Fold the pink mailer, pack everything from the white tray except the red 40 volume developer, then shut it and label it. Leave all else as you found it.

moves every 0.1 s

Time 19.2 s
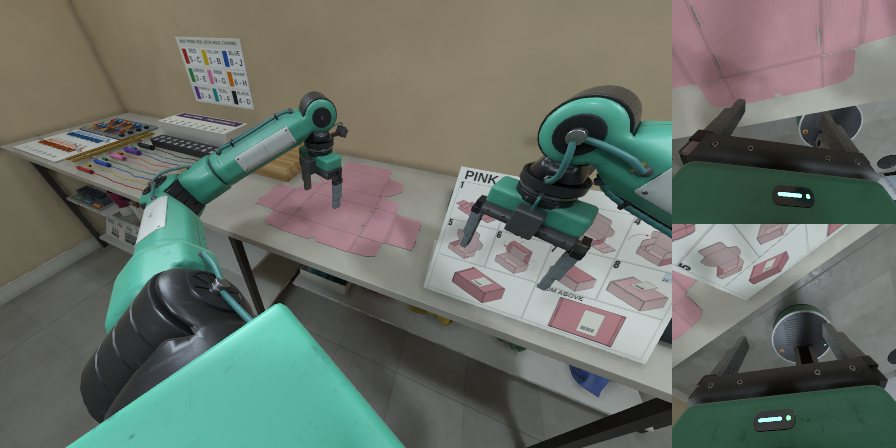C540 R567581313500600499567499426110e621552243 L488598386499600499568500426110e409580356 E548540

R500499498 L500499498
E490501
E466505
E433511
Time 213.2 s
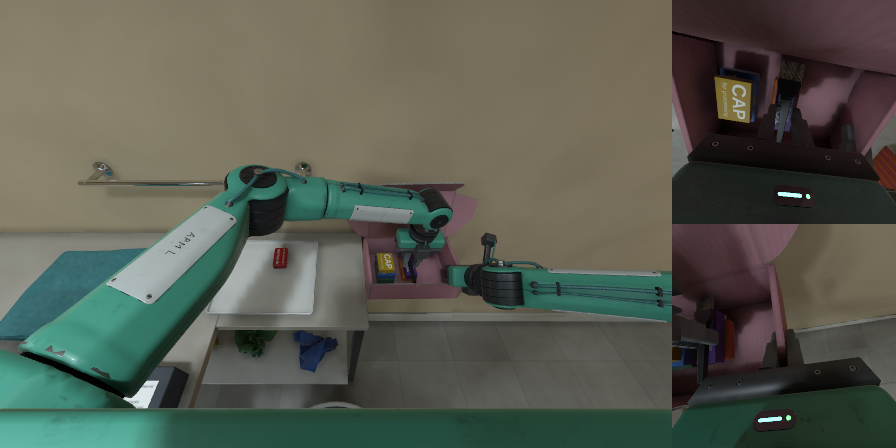C548 R582655342500576565600499500009e652566269 L551653344499600500600501500022e464573323 E500547

hold
L499491499
L499477499
L499466499e496481502
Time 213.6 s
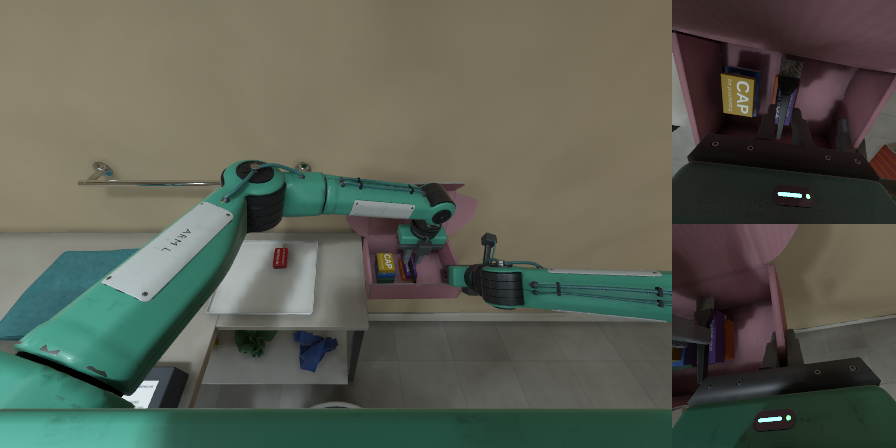C548 R582655342500576565600499500009e652566269 L551648344499600500600501500022e463571324 E500547

Re499503498 L499462498e497478503
L499470498e498484501
L499485499
hold
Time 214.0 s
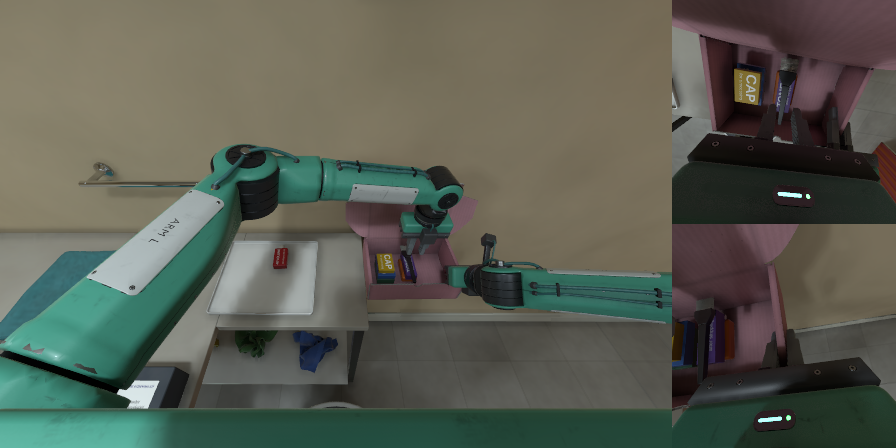C547 R582656342500576565600499500009e652567269 L551638344499600500600501500022e462564325 E500547

hold
hold
R498494498 L496494498
R497491498 L493489497500500499503
R496486498 L488482496
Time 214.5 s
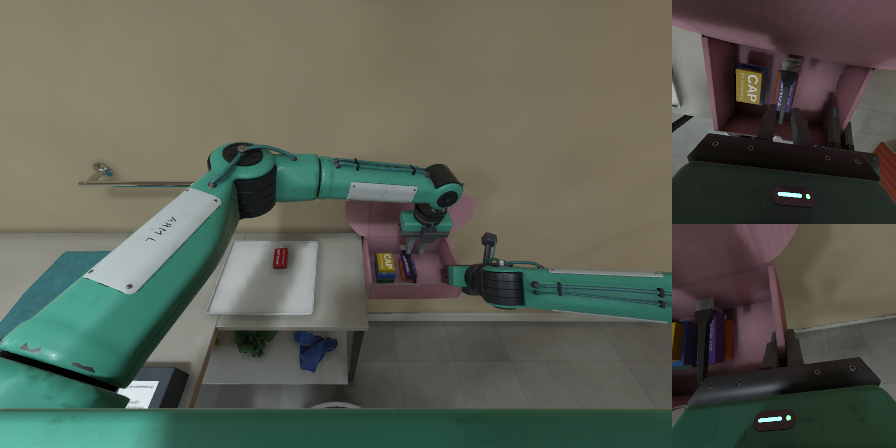C548 R581655342500576565600499500009e652566269 L550637344499600500600501500022e460563325 E500547

R494481497 L484477495
R493476496 L479469494
R493471496 L475462493500500500505e476477504
R491466495 L470457492e470473503
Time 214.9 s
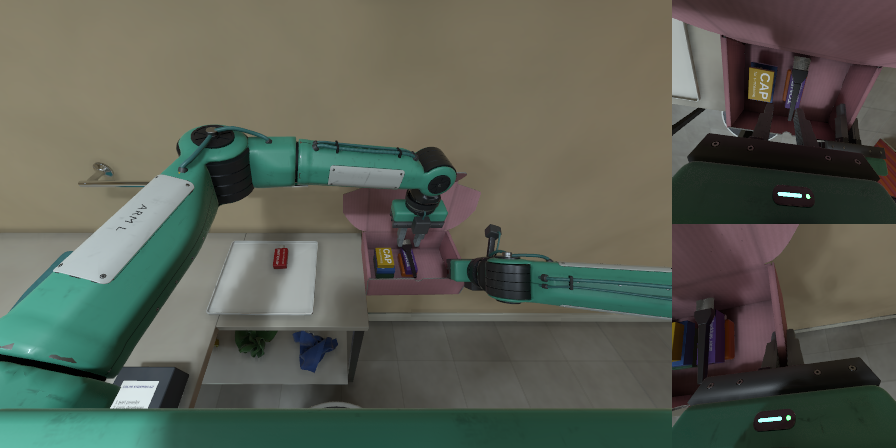C548 R579645341500576565600499500009e653563266 L542624342500600500600500500030e450555327 E500547

R489464495 L467455491500500500500e466471501
R487465496 L463457491e464475500
R484467497 L461461491500500500503
R479469497 L458466491
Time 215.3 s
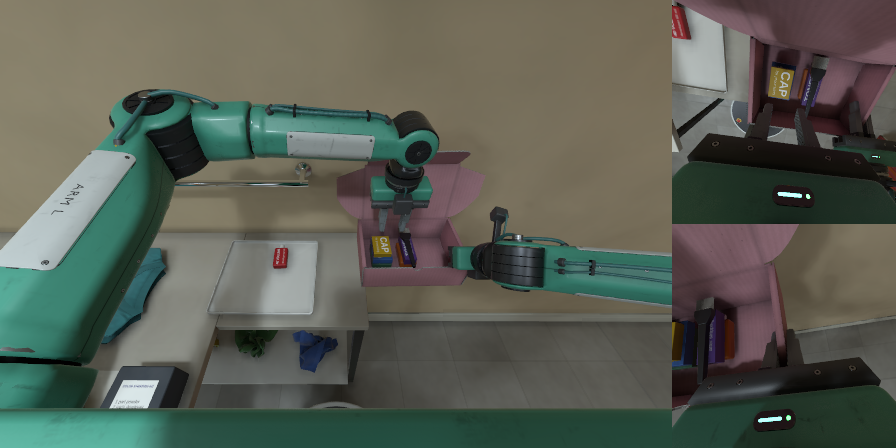C547 R575633340500576565600500500009e653559267 L530609339500600501600500500034e435544327 E500547

R476474497 L456471492
R472477497e488488525 L453476492
R470479498e484488529 L452480492
R470482498501499501500 L454484493e458491489
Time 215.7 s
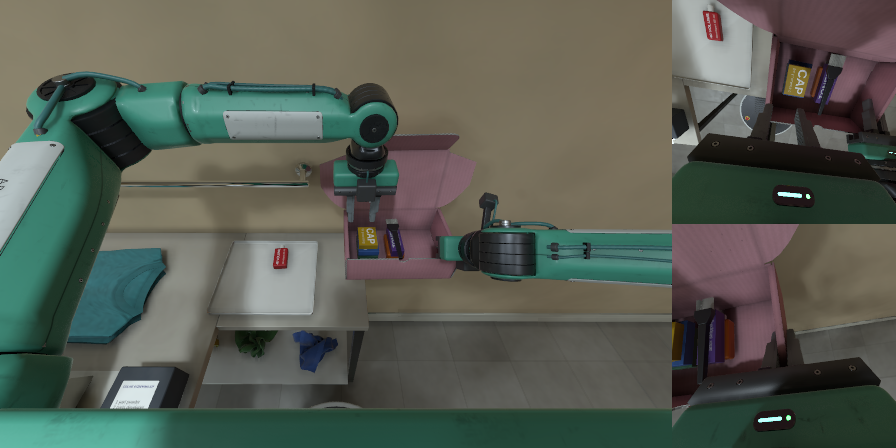C547 R564622339500576565600500500009e649554277 L509596336501600501600499500033e416539324 E500547

R472486499 L458486494
R476488499 L466487495
R481491498 L473491495
R486493498 L480493496
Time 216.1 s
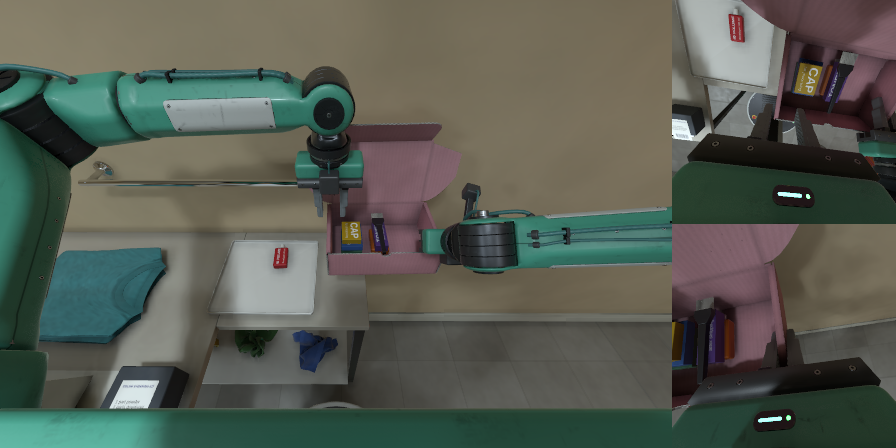C548 R555617339500575566600500500009e643552287 L496592334501600500600499500033e402536319 E500547

R490495499 L486495497
L493497498
hold
hold
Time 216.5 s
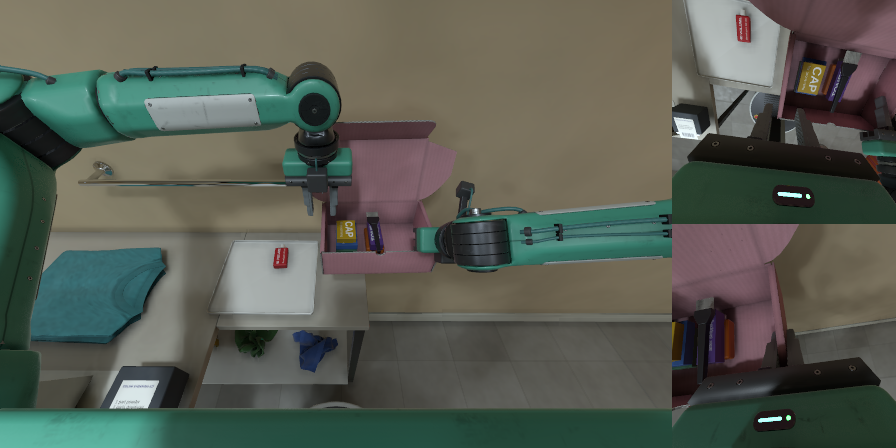C548 R552616339500575566600500501009e641551289 L491590333500600500600500500033e399536318 E500547

R499498498
B494500500
B484501500
B472502500
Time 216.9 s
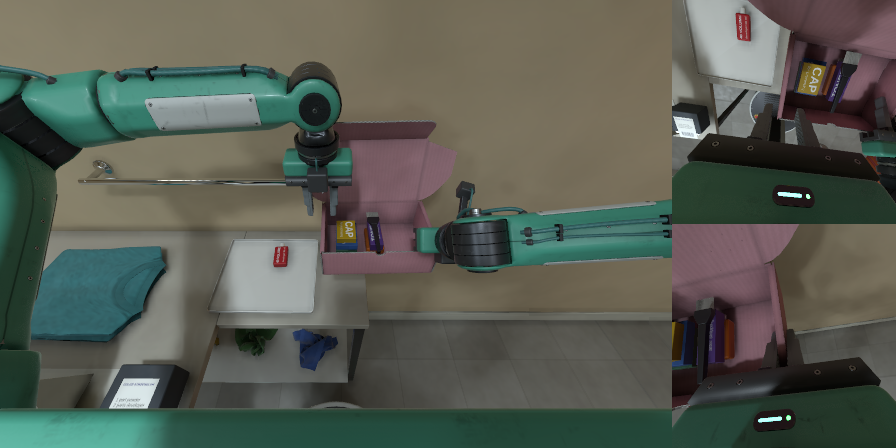C548 R552616338500576565600500500009e640551287 L491591333500600500600500500033e399536315 E500547

R498496495501500502500 B462503500
R498496496 B452503500
B444504500
L499500499 B438504500
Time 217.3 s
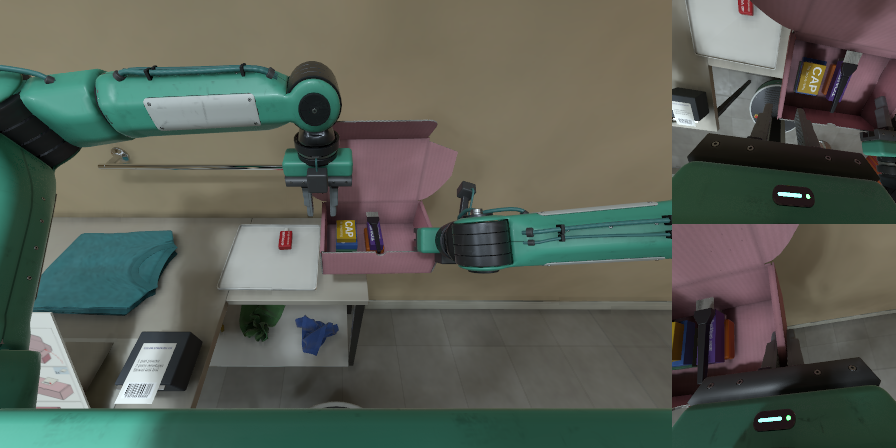C548 R552616338499575566600500500009e641551285 L491590333500600500600500500033e399536314 E500547

B434505499
B432505499
B433505500
B435504500
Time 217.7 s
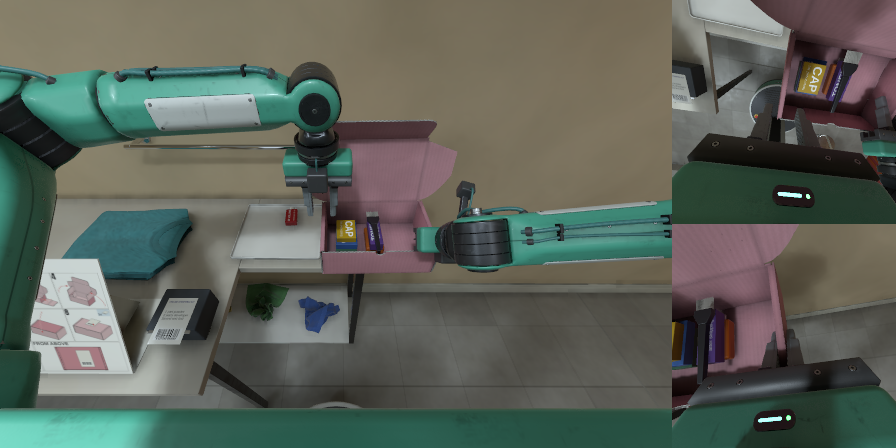C547 R552616339499575566600500500009e641551289 L491590333500600500600500500033e399536318 E500547

R499499500 B439504500
B446503500
B454503500
B463503500
